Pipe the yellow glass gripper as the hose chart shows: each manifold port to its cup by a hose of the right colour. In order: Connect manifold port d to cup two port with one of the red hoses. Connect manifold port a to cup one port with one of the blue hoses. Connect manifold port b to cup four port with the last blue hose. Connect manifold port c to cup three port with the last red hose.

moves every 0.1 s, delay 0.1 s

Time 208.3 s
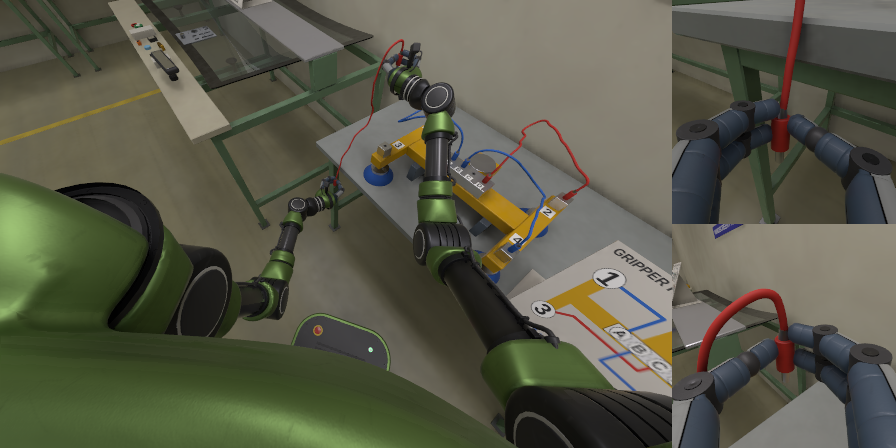C560 R548585439503500600600500497008t500487643i512511646m488513646e560619303 L500689409533520592593510465007t500510644i512488646m488485647e454655281

Lt500472483m500527487
hold
hold
R499499492500501500500 L493495493
R497499486499501499500 L484490486
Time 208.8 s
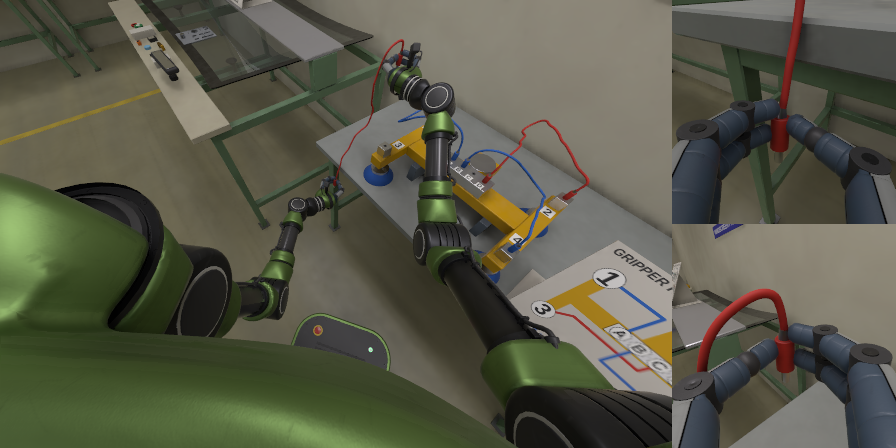C560 R548585439503500600600500497008t500487643i512511646m488513646e560619303 L499689409533520592593510465007t500510644i512488646m488485647e454655280

R495499476498502498500 L473482477
R494498467498503497500 L466473470
R496497458497505496500 L463463465501502498500
R500498450496507495500 L464454462502503496500
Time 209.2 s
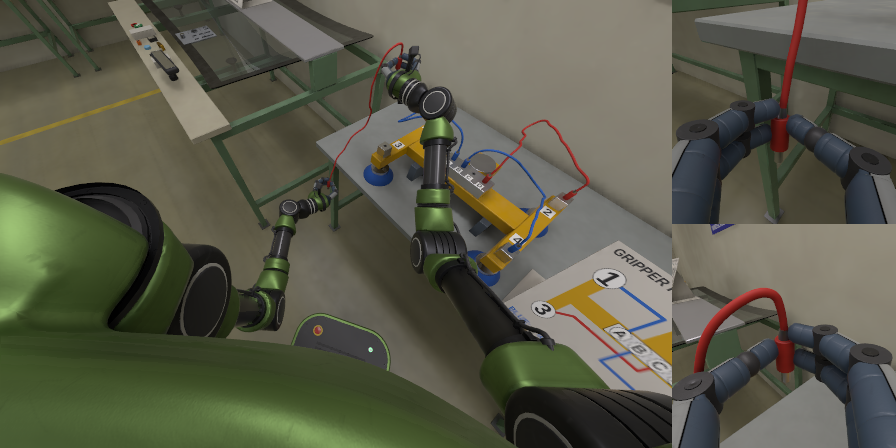C560 R546585431506502600600497494008t500487643i512511646m488513646e559625298 L490683401533520592593510464007t500510644i512488646m488485647e452656271

R505498444496510494500 L471445463503505493500
R509498439496512494500t500521489i500482492m500481491 L479439465504507492500
R514499437496514494500t500524487i500480491m500479490 L489433469505509490500
R518499436496516495500t500527485i500478489m500476488 L498430473505510490500
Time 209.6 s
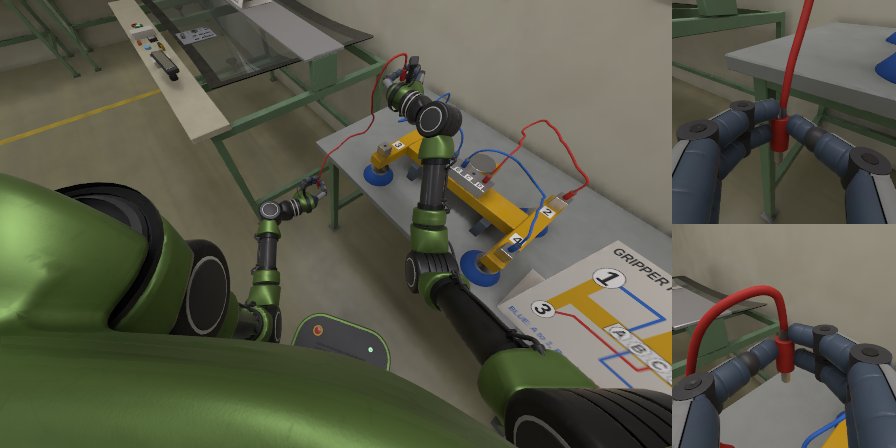C560 R548585413517506598598490483008t500488643i512511646m488513646e557635289 L483665391540515590591504459007t500510644i512488646m488485647e452657261

R522499437496517495500 L507427478505511490500
R525500438497519496500 L515427481505512491500
R528501440498520497500 L522428485506513492500
R530502441499521498500 L528430488506514492500
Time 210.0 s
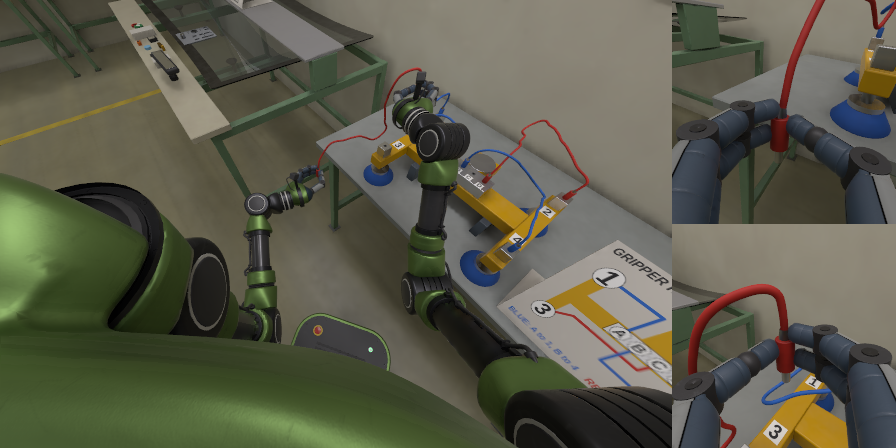C560 R556585395535508593593484466007t500488643i512511646m488513646e555642279 L486643385552506585585497448007t500510644i512488646m488485647e452657262

R532503443500521498500 L532431492506515493500
R533504445501521499500 L536433494506515495500
R535506447503521500500 L539434497506515496500
R536508448504522501500 L542436498506514497500
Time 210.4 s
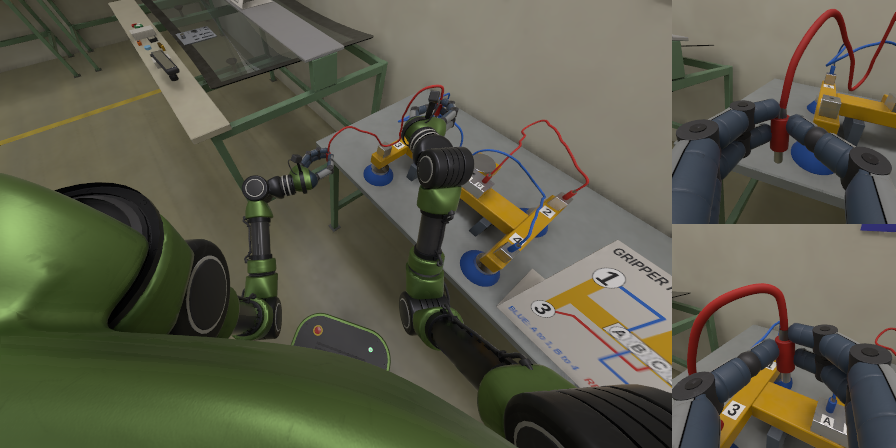C560 R566587378554507584583484447007t500488643i512511646m488513646e554648269 L497622383565498576576496435007t500510644i512488646m488485647e452656271

R538510450505522501500 L545439500506514499500
R538512452506522502500 L547442501506514500500
R537514457506520502500 L545448503506513501500
R534515462506517502500 L541456504505511501500
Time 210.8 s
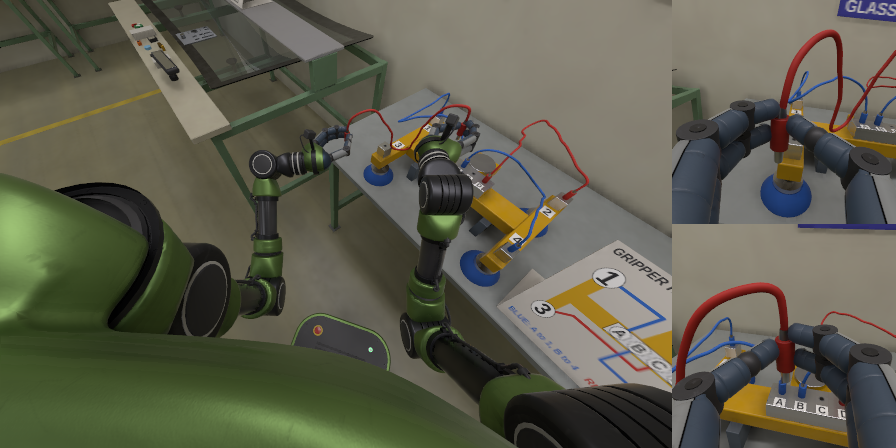C560 R578590363572504570570489429007t500488643i512511646m488513646e555652257 L511604383575493566566500425007t500510644i512488646m488485647e453654287

R529515469506514501500 L534466503504508501500
R523513476505510501500t500524486i500480490m500478489 L526476502503506501500
R515509484503507501500t500519491i500484493m500483492 L517486501
Rt500518491i500485493
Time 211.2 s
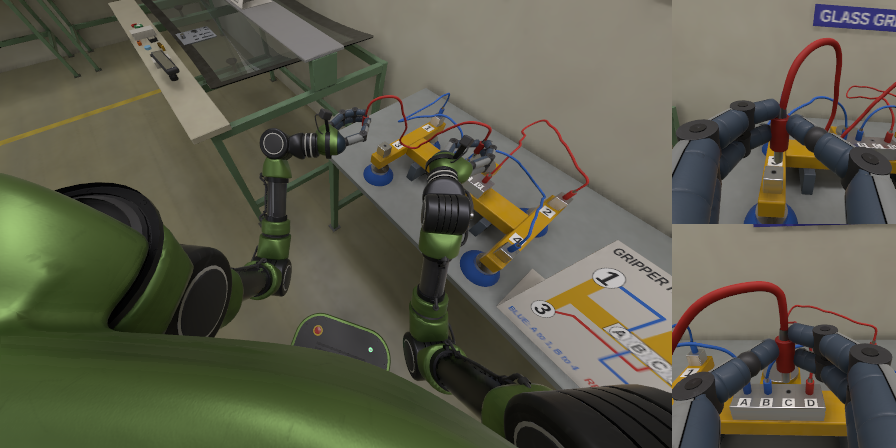C560 R586594354580502560560493421008t500488643i512511646m488513646e556655247 L520595384580492560560503420007t500510644i512488646m488485647e456651296

L503496499501501500500
L501498499
hold
L500499499
hold
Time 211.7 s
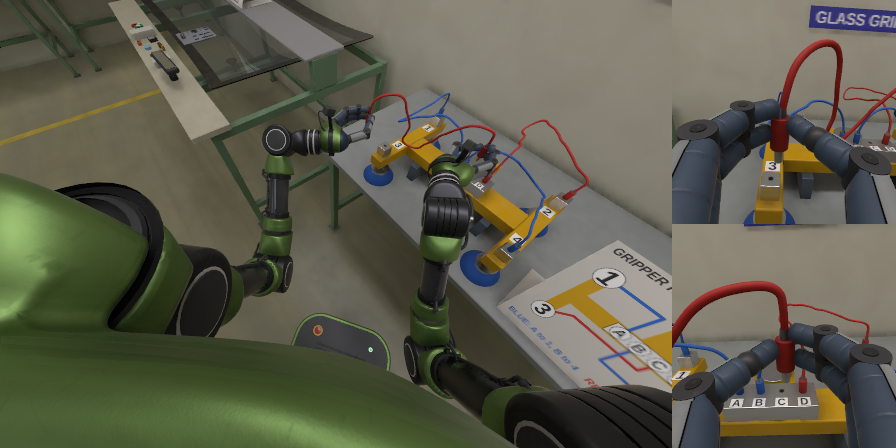C560 R587595354581502559559494419008t500488643i512512646m488513646e556655247 L521595384580491559559504420007t500510644i512488646m488485647e457650297

hold
R503505503 L503504503
R506512508500499499500 L507511508
R511522514500499498500 L512521514500500499500
R514531519 L515530519
R518540522500499498500 L518539523500500498500
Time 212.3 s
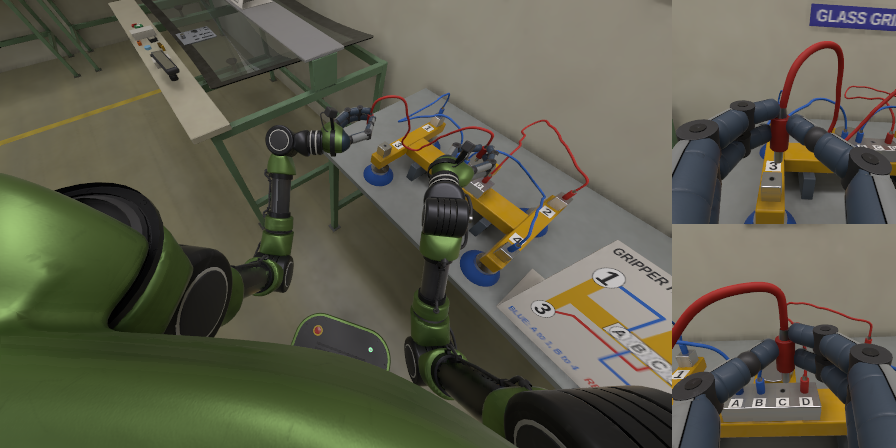C560 R589599357580501560559493420008t500488643i512512646m488513646e557655245 L523598387580491559559504420007t500510644i512488646m488485647e458650297

R520546524500499498500 L521546524
R525547524 L525548524
R529545523501499499500 L528546523
R532537521501500500500 L530538521
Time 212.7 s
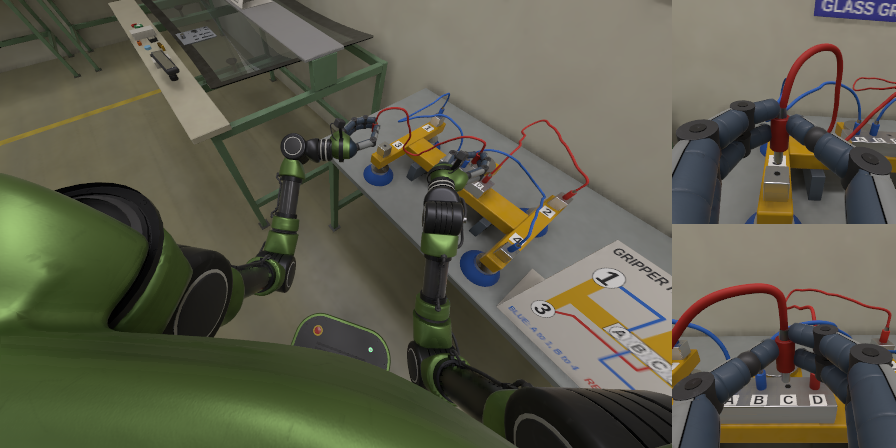C560 R596614365580499560560492420008t500488643i512512646m488513646e558656242 L531614396580489559559503419007t500510644i512488646m488485647e459649298

R532529519 L530529519500499501500
R528519516 L527518515
R522512513 L522511512
R515506508 L515505508500500501500
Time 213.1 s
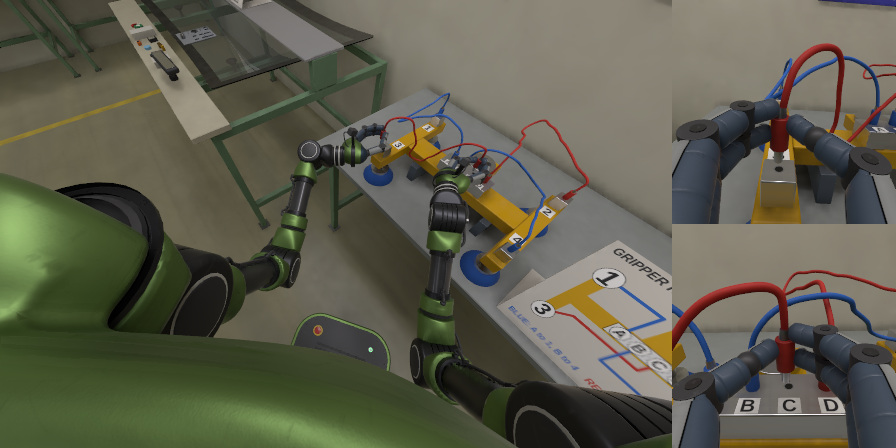C560 R605622370580499560560492420008t500488643i512512646m488513646e559655245 L539621401580490559560503420007t500510644i512488646m488485647e462648302

R508502504501500500500
hold
hold
R500499499
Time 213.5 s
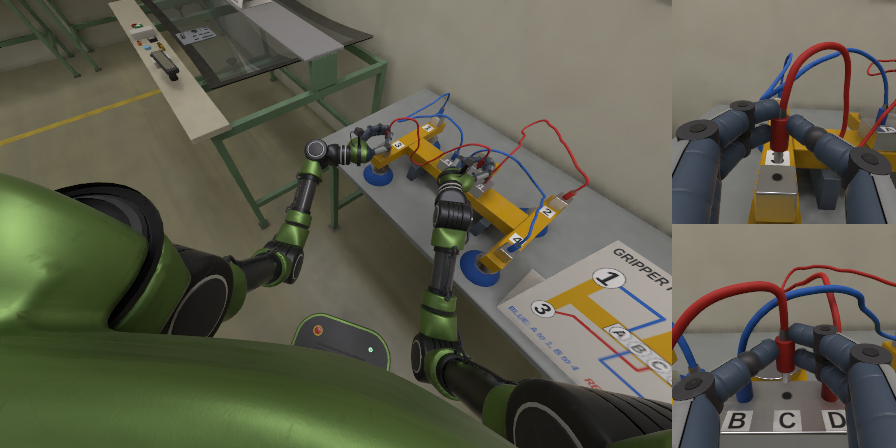C560 R608623372580499560560493420008t500488643i512512646m488513646e560655246 L542622403580490559559504420007t500510644i512488646m488485647e463647303

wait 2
R500502499500501501500 L500502499
R500506498499501501500 L499506499499500500500
R499509498 L499509499
R499509498 L499509499
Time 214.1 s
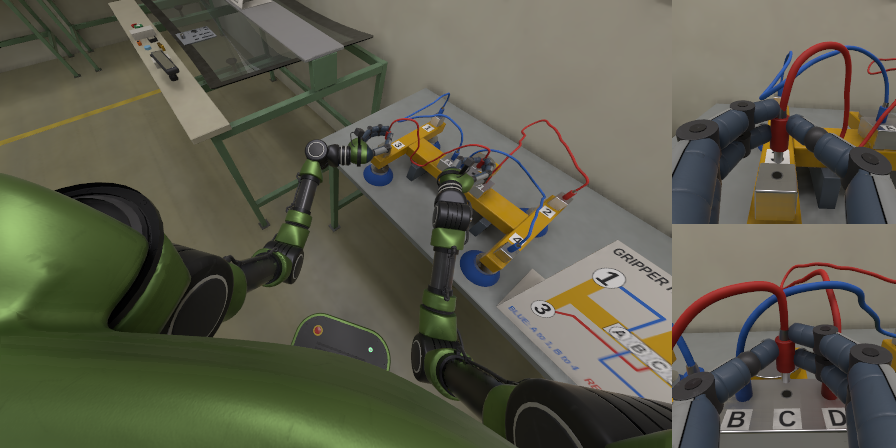C560 R608624372581500559559493420008t500488643i512512646m488513646e560655245 L542624403580491559559503420007t500510644i512488646m488485647e463647303

R499508499 L500508499
R500508499 L500508499
R500508500 L500508499
R500508499 L500508499
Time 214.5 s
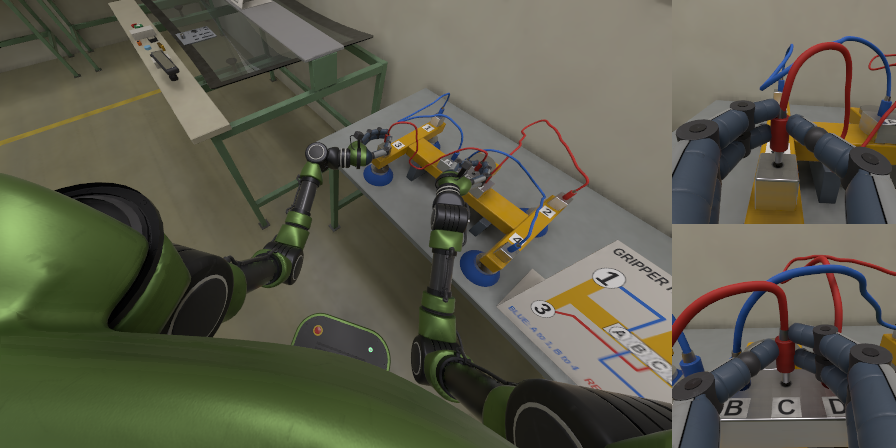C560 R608627372581500559559493420008t500488643i512512646m488513646e560655244 L542627403580491559559503420007t500510644i512488646m488485647e463647302

R500506499
L500503499
hold
Rt500520490i500482492m500481492
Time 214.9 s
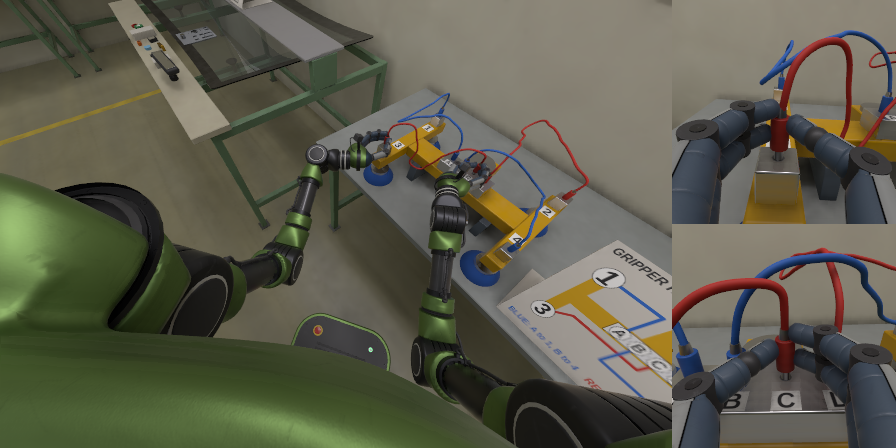C560 R608628372581499559559493420008t500488643i512512646m488513646e560655244 L542628403580491559559503420007t500510644i512488646m488485647e463647302

Rt500523487i500480490m500479490
Rt500526485i500478489m500477488
Rm500476488 L500501499
R500503500 L500503499
R500507500499500500500 L500507499
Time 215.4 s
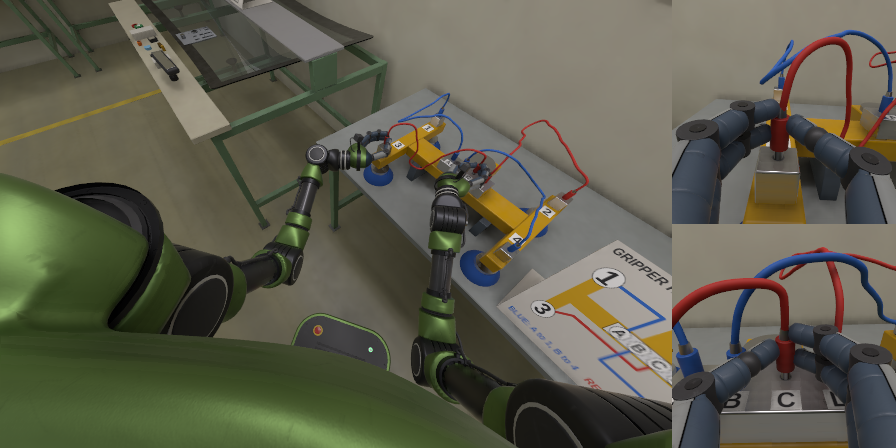C560 R608628372581499559559493420007t500488643i512512646m488513646e560655244 L542628403580491559559503420007t500510644i512488646m488485647e463647302

R500510499 L500510499501500500500
R500513499 L500513499
R500516499 L500515499500500500500
R500516500 L500515499
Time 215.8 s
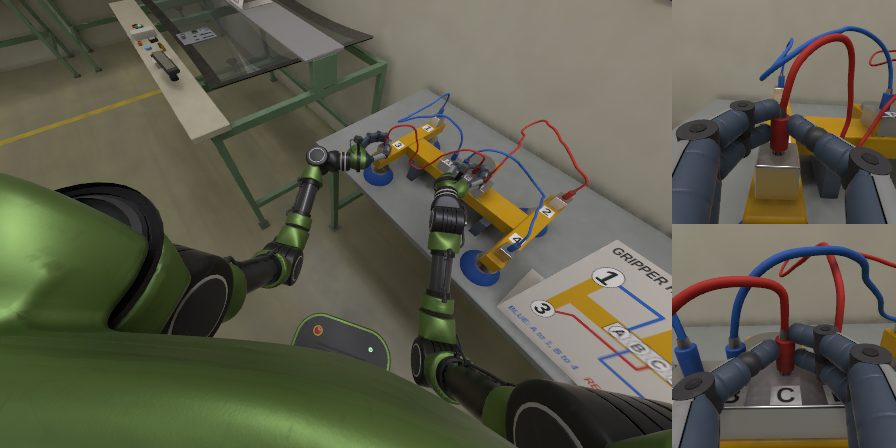C560 R608630373581499559559493420007t500488643i512512646m488513646e560656244 L542629403580489559559504420007t500510644i512488646m488485647e463647303

R500518500498500501500 L500518499
R500520500 L501520500
R501521500 L501520500
hold
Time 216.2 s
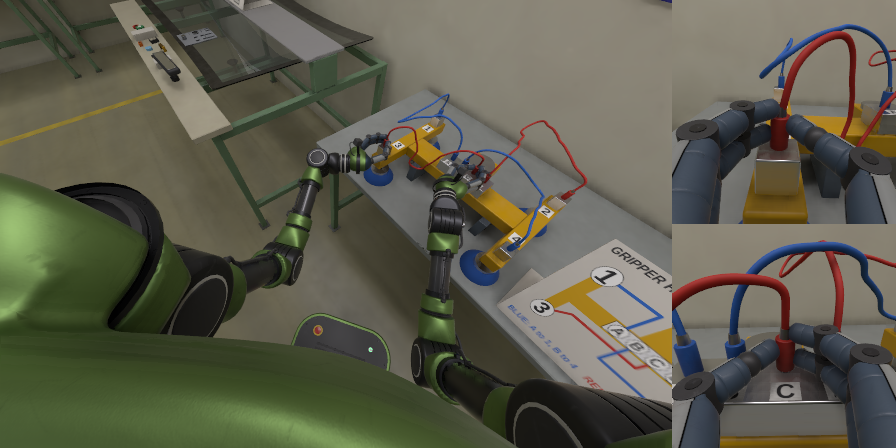C560 R608631373581497559559493419007t500488643i512512646m488513646e560656245 L542631404580488559560504420007t500510644i512488646m488485647e464647304

R501520501 L501516500
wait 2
R501521501 L501513500
R501522501 L501511500
R501523501 L501508500
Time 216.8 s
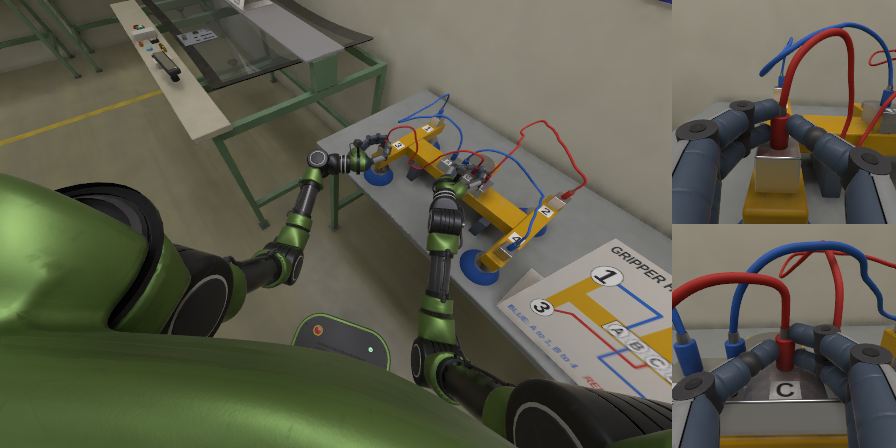C560 R608631374581496559559493419007t500488643i512512646m488513646e561656245 L542631404580488559560504420007t500510644i512488646m488484647e464647304

L501506500
R500520500 L501506500
R500520500
hold
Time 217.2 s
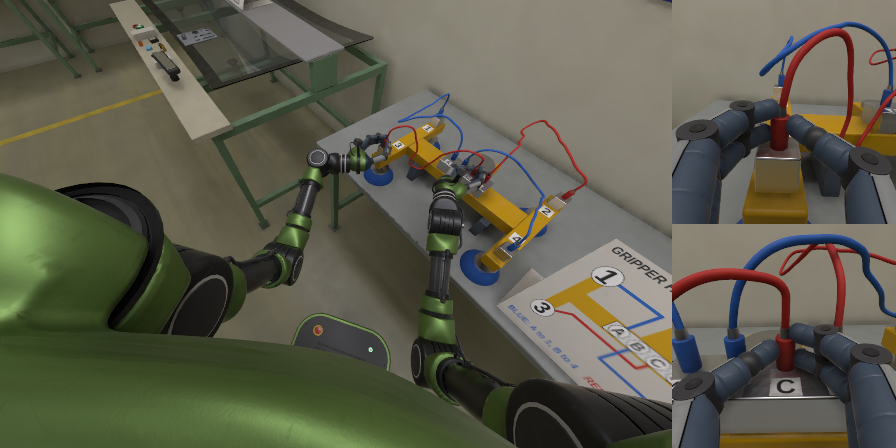C560 R608632373581497559559493419007t500488643i512512646m488513646e560656245 L542631404580489559560504420007t500510644i512488646m488484647e464647303

hold
R500514499498500502500 L501504500499500500500
R500508499500500501500 L500502499500500500500m500527487
R500504499500500500500t500518491i500484492m500483492 L500501499t500481489i500517492m500520491
R499500498t500504499i500497498m500496498 L499499498t500497498i500504498m500507497
R494498495t500493502i500506500m500504500 L495499495t500509501i500494500m500498499
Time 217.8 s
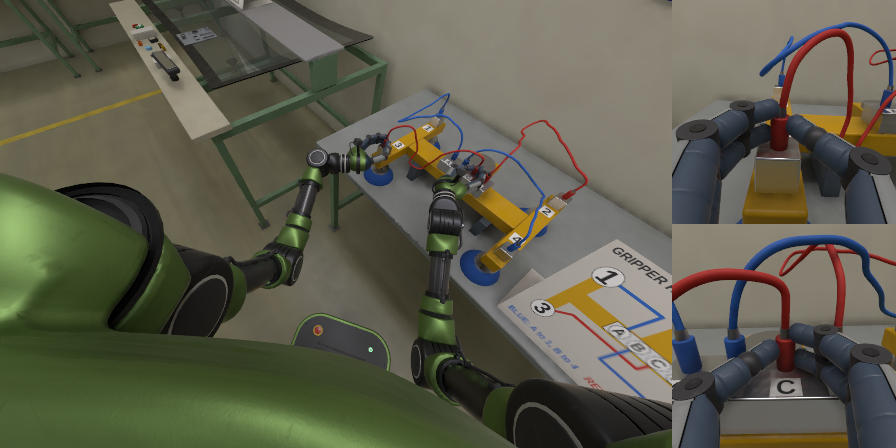C560 R608631373581496559559493419008t500488643i512512646m488514646e560656244 L542631403580489559560504420007t500510644i512488646m488484647e463648302

R489496491t500491502i500507500m500505500 L489499490t500510502i500493501m500496500
R481490485t500491502i500507501m500505500 L481498484t500510502i500492501
R475481480t500493501i500506501m500505500 L473496479m500496500
R469470476m500504500 L467494475t500504500i500496500m500496500
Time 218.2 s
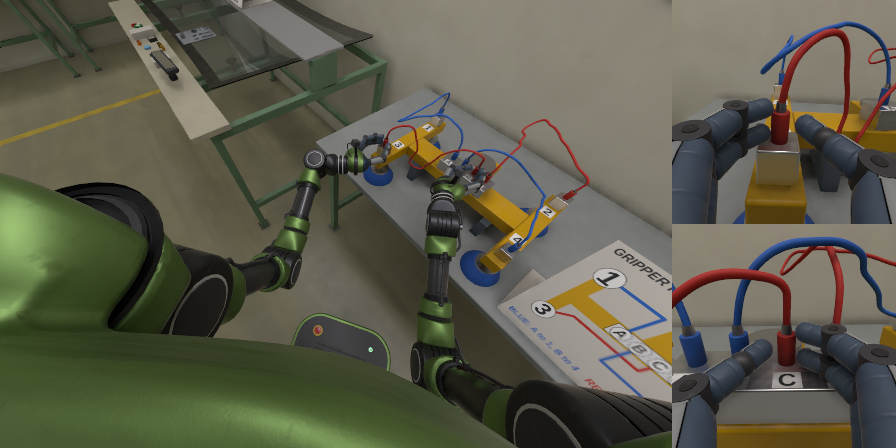C560 R604630369581497559559492420022t500480645i512519646m488519646e558656240 L538630400580489559560504420022t500520646i512481647m488481647e461650297

R466460474i500502500 L463490472
R463451472499499499500 L457484468500500498500
R460448469498498499500 L453477464
R458462467498498499500 L449469461500500497500
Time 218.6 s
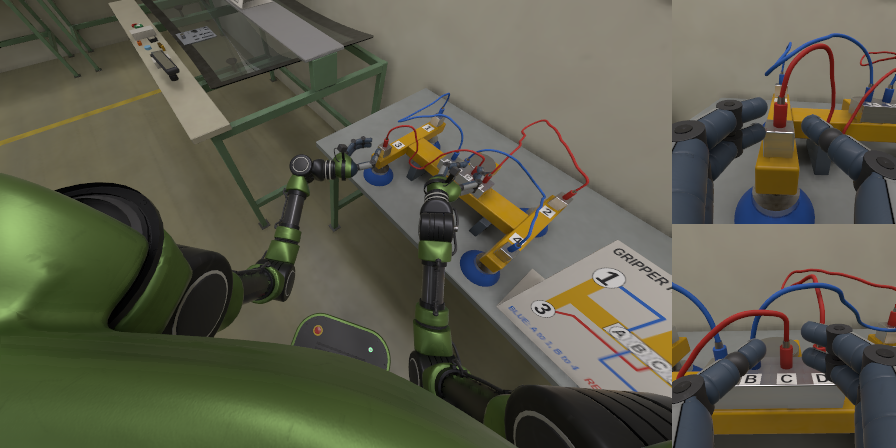C560 R594618362580497560559492420028t500477645i512522647m488522646e557656237 L526627392580489559560503420028t500523645i512478647m488478647e456653288

R458480467 L448464460
R461498470500500500500 L451464462500500499500
R465507473501501500500 L456467466501500501500
R471508478502502501500 L463474471
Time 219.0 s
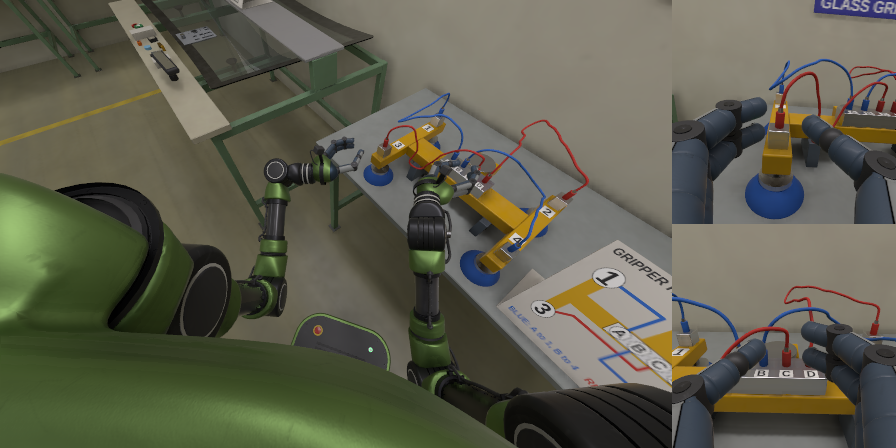C560 R581611353579497561560490421028t500477645i512522647m488522646e557657231 L511617380579488559560502420028t500523645i512478647m488478647e453655280

R477505482502502501500 L471480477501500502500
R485502488 L481487484
hold
L496497496
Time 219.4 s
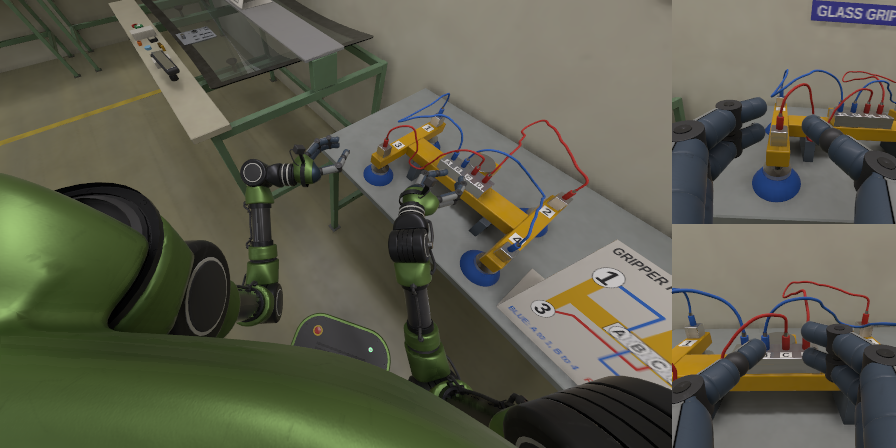C560 R574613348580497559559492420028t500477645i512522647m488522646e557657228 L502611374580489559560504420028t500523645i512478647m488478647e451656277

hold
hold
hold
hold
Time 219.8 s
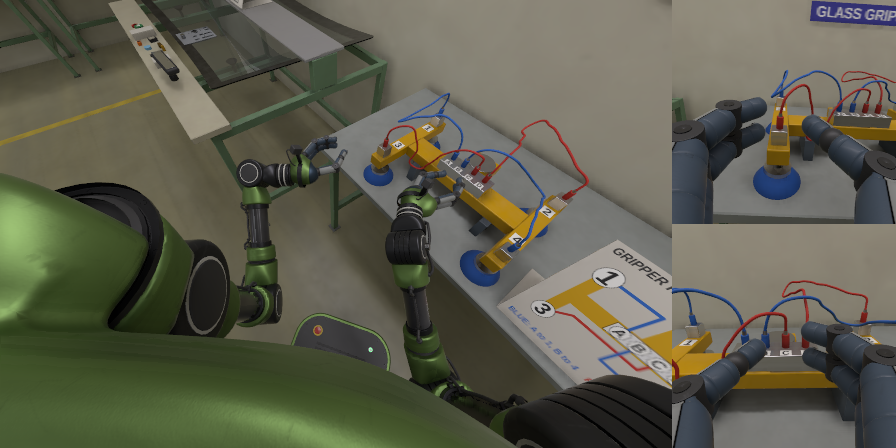C560 R574613347580497559559492420028t500477645i512522647m488522646e557657227 L501611373580489559560504420028t500523645i512478647m488478647e451656277

hold
hold
hold
hold
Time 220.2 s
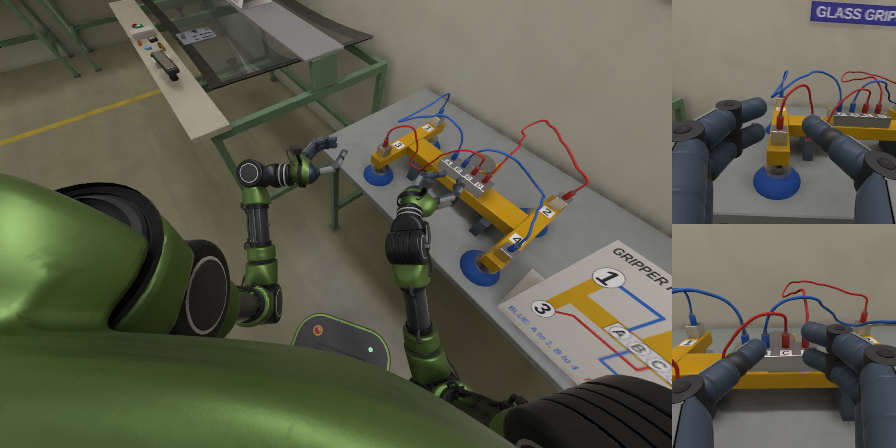C560 R574613347580497559559492420028t500477645i512522647m488522646e557657227 L501611373580489559560504420028t500523645i512478647m488478647e451656277

hold
hold
hold
hold
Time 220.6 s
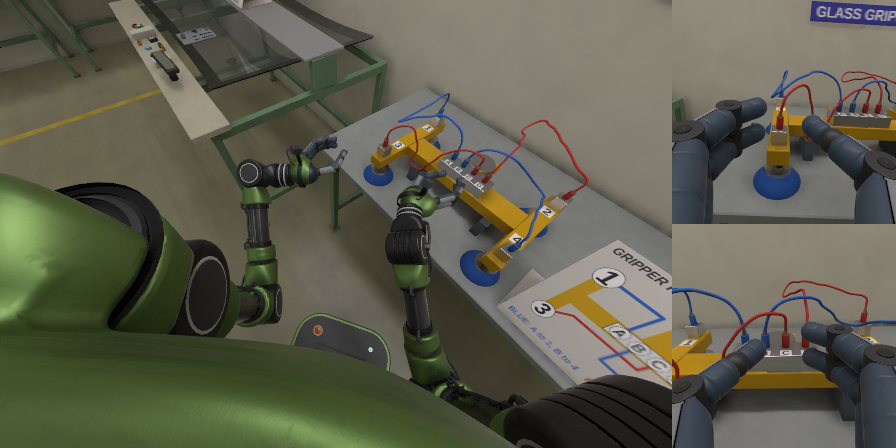C560 R574613347580497559559492420028t500477645i512522647m488522646e557657227 L501611373580489559560504420028t500523645i512478647m488478647e451656277

done
